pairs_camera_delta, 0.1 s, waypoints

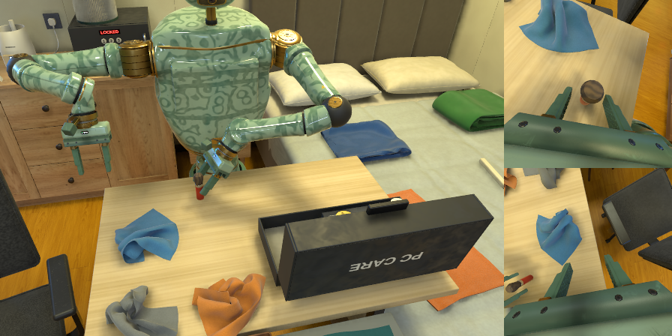R -423 1 1036, 5 93 36, -98 12 -17, 60. L -160 53 1207, -59 78 24, -42 -54 73, 58. Base. Camera 811, 0 -81 -59

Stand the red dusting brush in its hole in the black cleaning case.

R: position x=+0 y=+0 z=+0 rotation rx=+0.0 ry=-0.1 rz=-0.1 | L: position x=-1 y=+2 z=+1 rotation rx=+0.0 ry=+0.0 rz=+0.0 | base forward=+0 left=+0 turn_left=+0.0
